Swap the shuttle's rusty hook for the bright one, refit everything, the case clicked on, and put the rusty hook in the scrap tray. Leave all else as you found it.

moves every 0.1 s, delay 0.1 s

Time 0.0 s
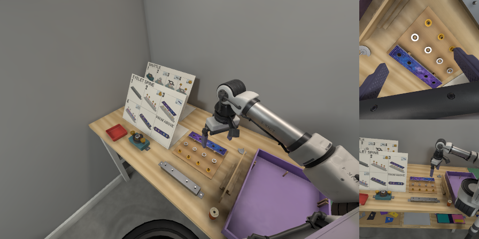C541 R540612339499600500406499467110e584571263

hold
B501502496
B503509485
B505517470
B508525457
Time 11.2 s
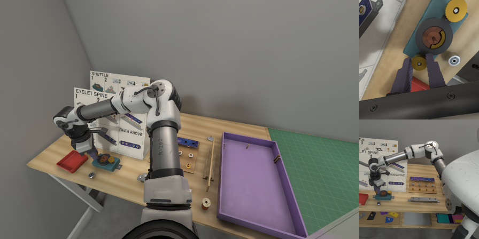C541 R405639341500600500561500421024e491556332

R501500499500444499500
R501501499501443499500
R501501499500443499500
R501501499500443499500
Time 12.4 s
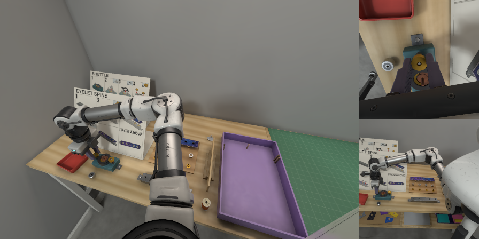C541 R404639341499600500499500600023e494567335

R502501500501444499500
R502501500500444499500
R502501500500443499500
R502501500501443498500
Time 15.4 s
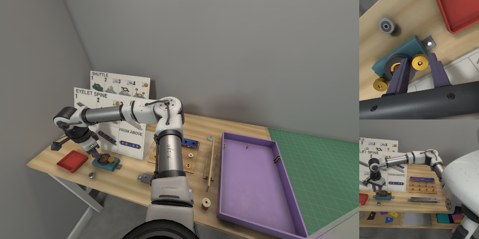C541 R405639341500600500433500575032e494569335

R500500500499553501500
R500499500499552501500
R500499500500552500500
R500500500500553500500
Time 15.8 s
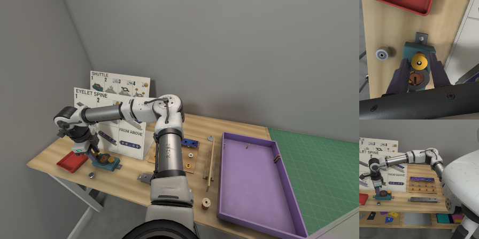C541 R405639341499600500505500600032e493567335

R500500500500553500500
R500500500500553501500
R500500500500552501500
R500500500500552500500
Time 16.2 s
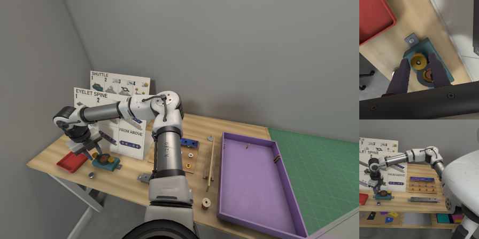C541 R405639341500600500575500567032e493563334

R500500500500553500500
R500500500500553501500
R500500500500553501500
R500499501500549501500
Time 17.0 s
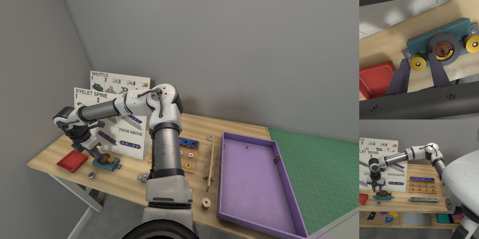C541 R405639341500600500591500458032e492558333

hold
R500500500
hold
hold
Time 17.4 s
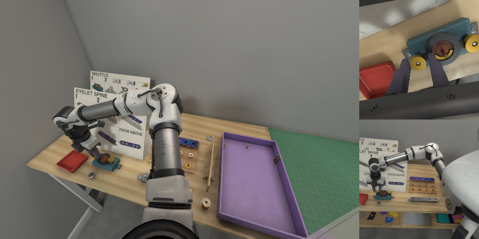C541 R405639341500600500591500458024e492558333

hold
R501500499499496500500
R501500499500478500500
R501500499500458499500
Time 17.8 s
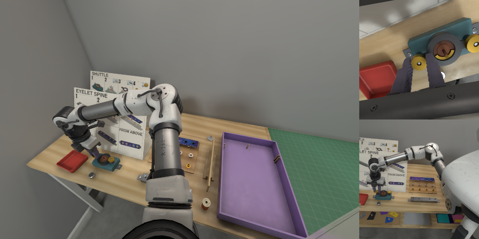C541 R405639341500600500593500464023e492559333

R501500499500449499500
R501501499500447499500
R502501499500446499500
R502501499500446499500
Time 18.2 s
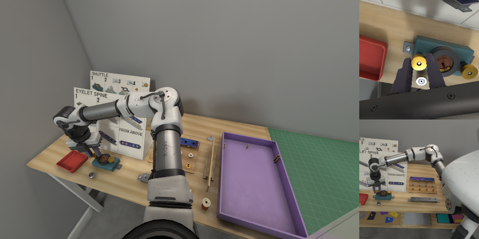C541 R405639341499600500593501536023e493562334

R502501499500447498500
R502501499501447498500
R502501499501446498500
R502501499500446499500
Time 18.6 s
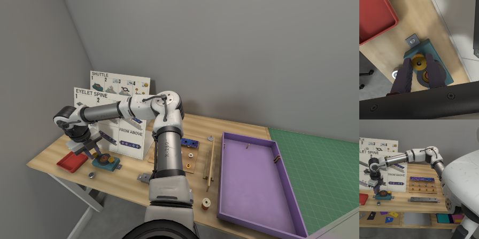C541 R405639341499600500541500591023e493566335

R502501499500447499500
R502501499500447498500
R502501499501446498500
R502501500501446499500
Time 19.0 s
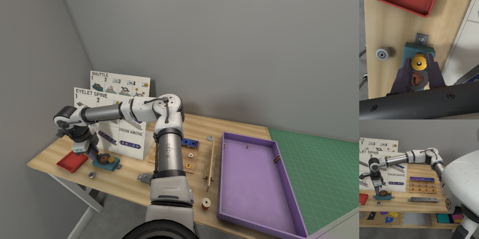C541 R405638341499600500464500593023e494568335

R502501500500447499500
R502501500500447499500
R502501500500446499500
R502501500501446499500
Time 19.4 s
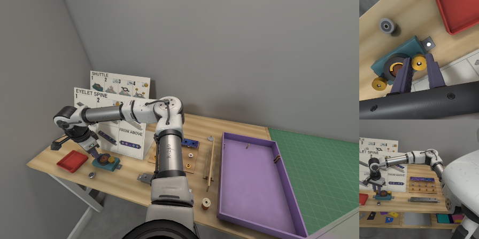C541 R405638341499600500409499541023e494571335

R502501500501447499500
R502501500501447498500
R502501500500446498500
R502501500500446498500
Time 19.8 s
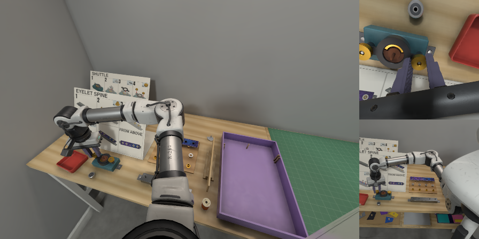C541 R405638341499600500407499464023e494572336

R502501500500447498500
R502501500501450499510
R502501500501468499509
hold
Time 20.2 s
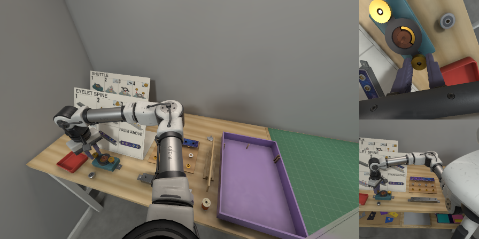C541 R405638341499600500454499411025e495574336

R500500499500498499500
R500500499
R500500500
hold
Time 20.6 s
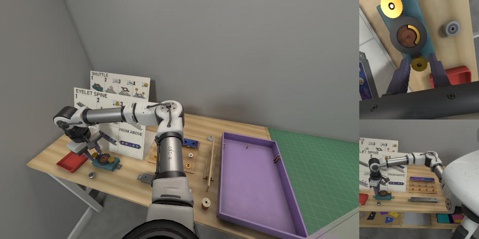C541 R405639341500600500458500409032e494574336

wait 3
R500500500500521500500
R500500500500543500500
R500500500500552501500
R500500500500553501500e501500500
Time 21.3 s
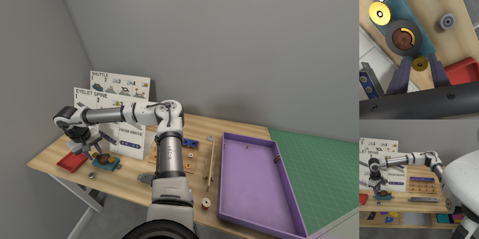C541 R405639341500600500426500433032e494573336

R500500500500553501500
R500500500500553500500
R500500500499553500500
R500500500500552501500
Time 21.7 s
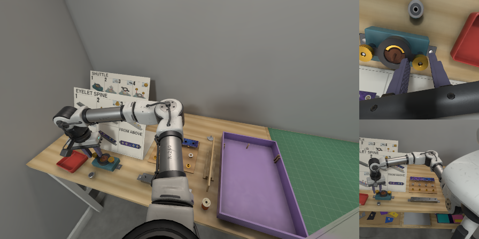C541 R405638341500600500400500506032e494571336

R500500500500552501500
R500500500500553501500
R500500500500553501500
R500500500500553500500
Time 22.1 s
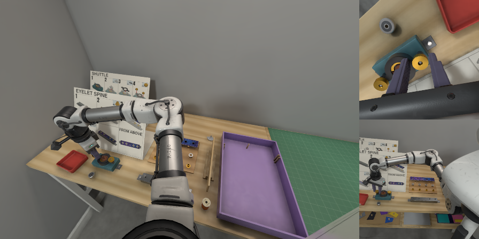C541 R405638341500600500433500575032e494569335

R500500500500553500500
R500500500500552501500
R500500500500552501500
R500500500500553501500
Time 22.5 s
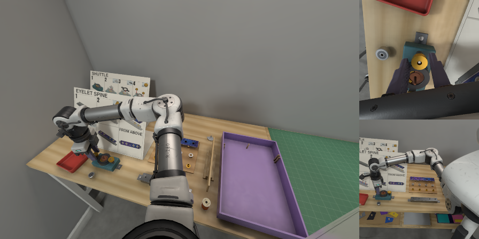C541 R405638341500600500505500600032e494566335

R500500500500553501500
R500499500500553501500
R500499500499552501500
R500500500499552500500
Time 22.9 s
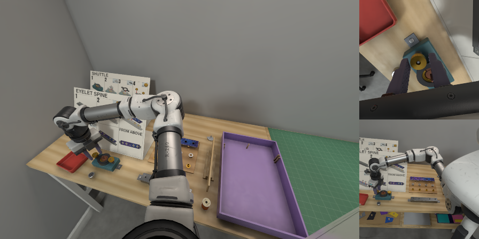C541 R405638341499600500575500567032e493563334

R500500501500553500500
R499500500500553501500
R500500500500553501500
R500500500500549500500
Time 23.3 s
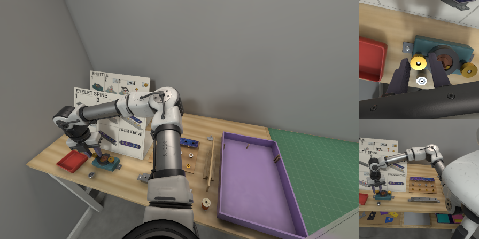C541 R405639341500600500600500494032e492559333

R500500500500531500500
R500500500
hold
R500500500500500500468
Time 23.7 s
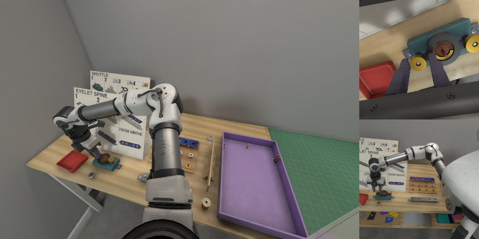C541 R405638341500600500591500458032e492558333

hold
R500500500
hold
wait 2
R501500499499496500500
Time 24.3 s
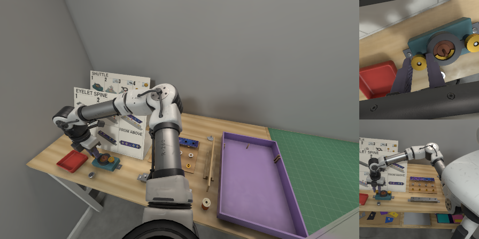C541 R405638341500600500591500458024e492558333

R501500499500478500500
R501500499500458499500
R501500499500449499500
R501500499500447499500
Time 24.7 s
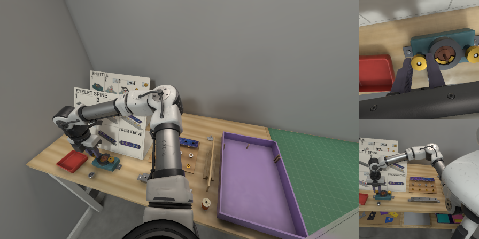C541 R405638341499600500600501498023e492560333

R502500499500447499500
R502500499500446499500
R502500499500446498500
R502500499501447498500
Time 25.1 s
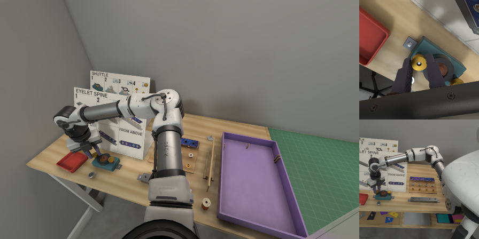C541 R405638341499600500572501569023e493564334

R502500499501447499500
R502500499500446499500
R502500499500446498500
R502500499501447498500
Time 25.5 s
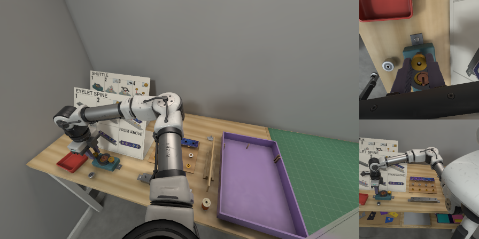C541 R405638341499600500502500600023e494567335

R502500499501447499500
R502500500500446499500
R502500500500446499500
R502500500500447499500
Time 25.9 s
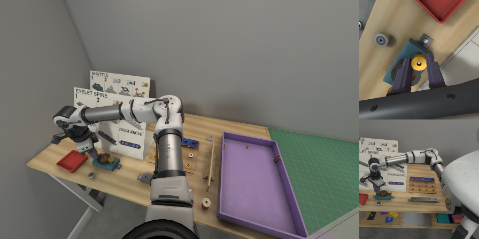C541 R405638341499600500431500572023e494570335

R502500500501447499500
R502500500501446499500
R502501500500446499500
R502501500500447498500
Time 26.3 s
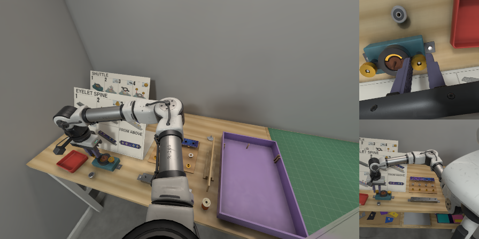C541 R405638341499600500400499502023e494572336

R502501500501447498500
R502501500501447499500
R502501500500446499500
R502501500500450498510
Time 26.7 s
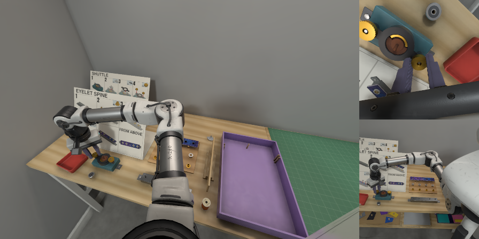C541 R405638341499600500427499431023e495573336

R502501500501468498509
hold
R502501499500498499500
hold
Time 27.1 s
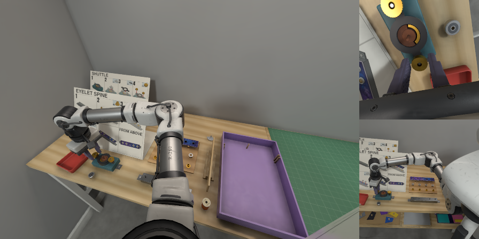C541 R405638341500600500458500409032e494574336

hold
hold
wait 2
R500500501500521500500
R500500501500543501500
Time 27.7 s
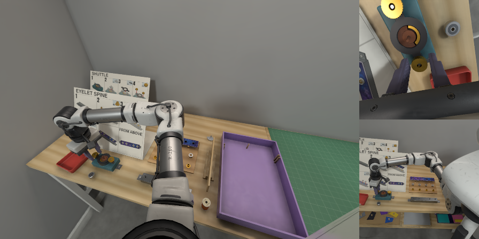C541 R405638341500600500455500411032e494574336

R499499500500552501500
R500499500500553500500e499499500
R500500500500553500500
R500501500500553501500
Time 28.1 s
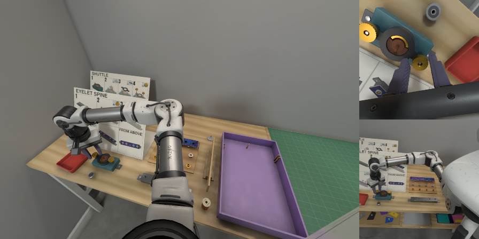C541 R405638341500600500406500467032e494573336

R500500500500553501500
R500500500500552501500
R500500500500552501500
R500500500500553501500
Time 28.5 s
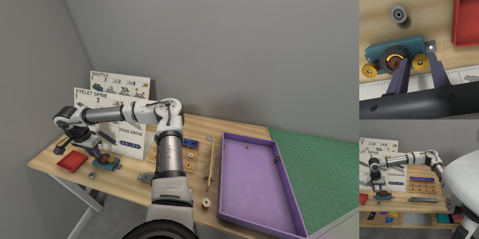C541 R405638341500600500410500543032e494571335

R500500500499553500500
R500500499499553500500
R500500500500553501500
R500500500500552501500
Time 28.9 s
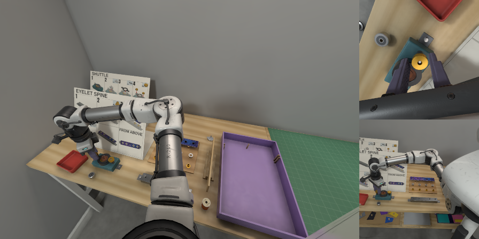C541 R405638341500600500467500594032e494568335

R500499500500552500500
R499500500500553500500
R500500500500553501500
R500500501500553501500
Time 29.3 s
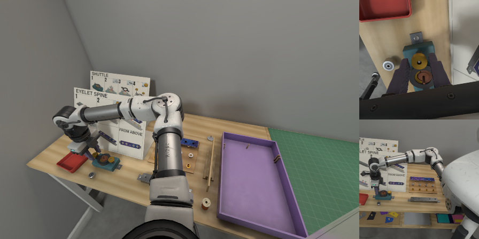C541 R405639341500600500543500590032e493565335

R500499500500553500500
R500500500500552500500
R500500500500552501500
R500500500500553501500
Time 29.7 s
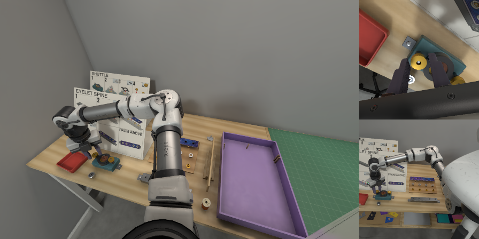C541 R405639341500600500594500533032e493562334

R500500500500553501500
R500500500500549500500
R500499500500531500500
R500500500
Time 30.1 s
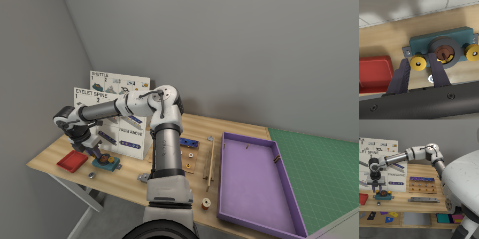C541 R405638341500600500592500462032e492558333

hold
R500500500500500500468
hold
hold
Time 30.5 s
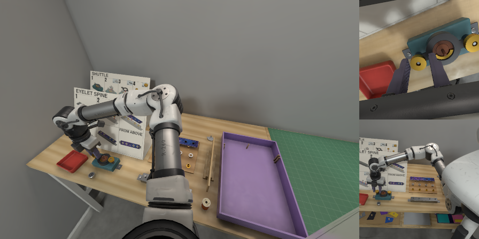C541 R405638341500600500591500458032e492558333

hold
hold
hold
R501500500499496500500
R501500499500478499500
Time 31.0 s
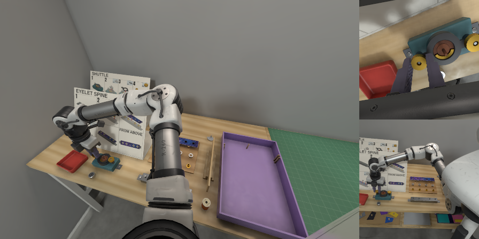C541 R405638341500600500591500459023e492559333

R501500499500459499500
R501500499500450499500
R501500499500448499500
R502500500500448499500
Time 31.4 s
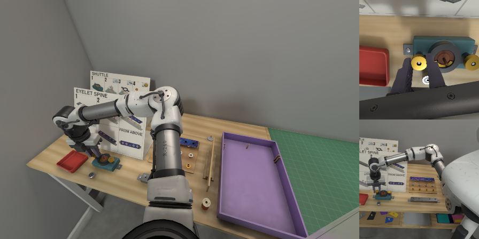C541 R405638341499600500599501516023e493562334

R502500500500448499500
R502500499500448498500
R502500499500447498500
R502500499501447499500
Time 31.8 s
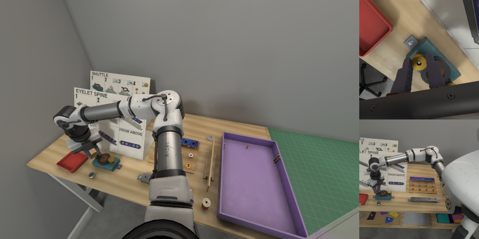C541 R405638341499600500560501580023e493565334

R502499499501448499500
R502499499500448498500
R502499499500448498500
R502499499501447499500
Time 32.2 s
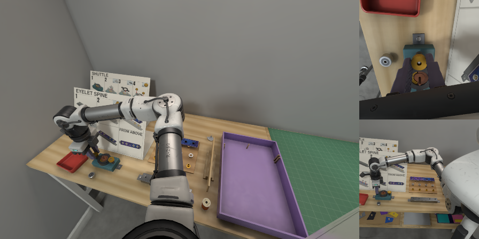C541 R405638341499600500488500599023e494568335

R502499499500447499500
R502499499500448499500
R502499499501448499500
R502499499501447499500
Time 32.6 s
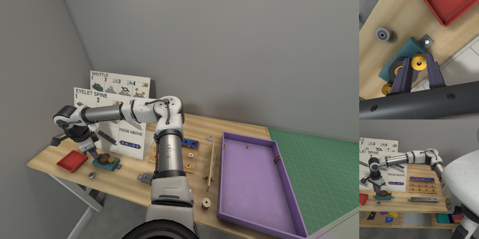C541 R405638341499600500422499563023e494570335

R502499499500447499500
R502499499500448499500
R502499499500448498500
R502499499501447498500
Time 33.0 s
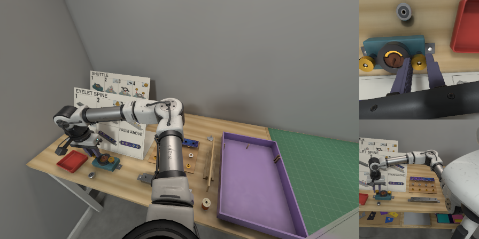C541 R405638341499600500400499491023e494572335

R502499499501447499500
R502499499500448499500
R501498499500451498500
R501499500500469498500
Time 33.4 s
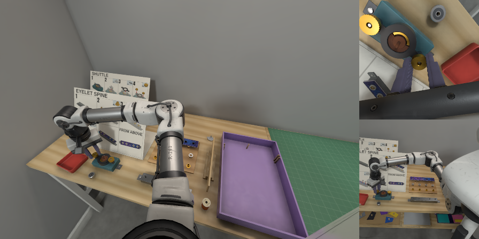C541 R405638341499600500434499424023e494573336

R502499500500488499500
hold
hold
R501493499
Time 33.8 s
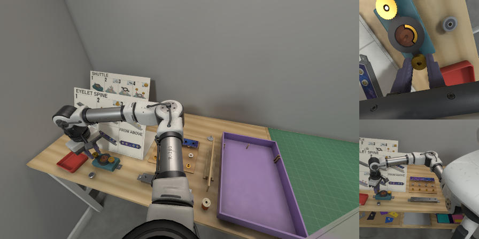C541 R405638341499600500450500413023e494573336

R501487499500504499500
R499486497500525500500
R495490493500546501500
R490494488499556501500
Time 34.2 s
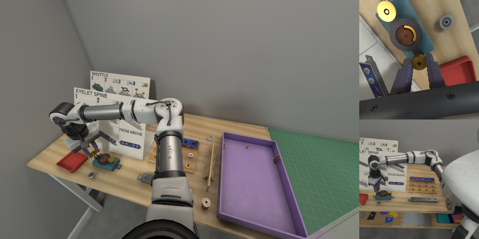C541 R404633340500600500430500429023e493570335

R486497484499559501500e487497499
R484502481500559501500
R483507479500559501500
R484512481500559501500
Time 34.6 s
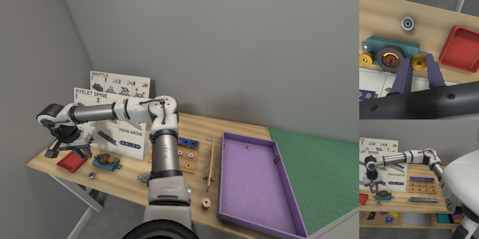C541 R398633333500600500400500507023e487569335

R486516484499559501500
R490521489499559501500
R494524493500555501500
R498525497500535500500
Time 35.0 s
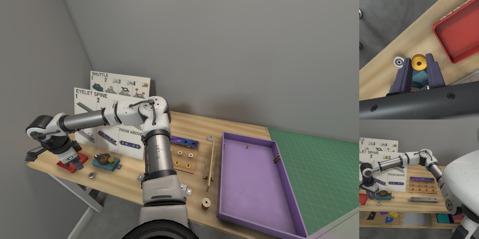C541 R393641327500600500441500581023e482570334

R500523499500513500500
R500517500
R500511500
R500506500
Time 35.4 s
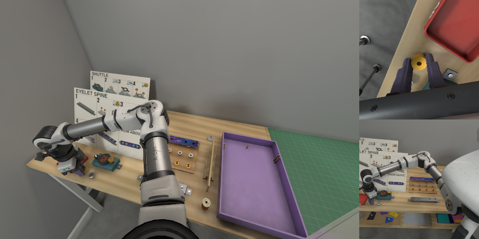C541 R393649326500600500459500591023e481573334

R500503500500500500511
hold
hold
hold
